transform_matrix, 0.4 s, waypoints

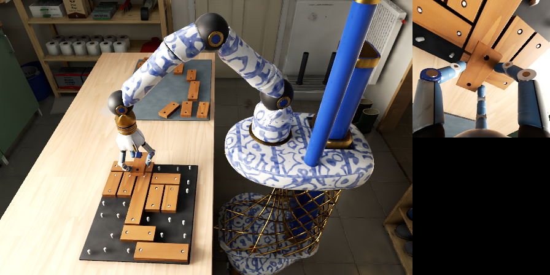R 543 149 66, 0 -1 -100, 100 -2 0, 57, tips 0 -40 147, 29 18 146, -30 18 146. Base. Camera 271 837 822, 3 -73 -68, -100 -2 -1
matrix: 0.018 1.000 -0.005 0.543 1.000 -0.018 -0.009 0.149 -0.009 -0.005 -1.000 0.066; gripper: 0.057; thumb: 0.000 -0.040 0.147; index: 0.029 0.018 0.146; middle: -0.030 0.018 0.146
base: 0.000 0.000 0.000

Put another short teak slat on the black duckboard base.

matrix: 0.016 1.000 0.000 0.571 1.000 -0.016 -0.004 0.301 -0.004 0.000 -1.000 0.066; gripper: 0.041; thumb: 0.000 -0.032 0.145; index: 0.030 0.013 0.145; middle: -0.031 0.013 0.145
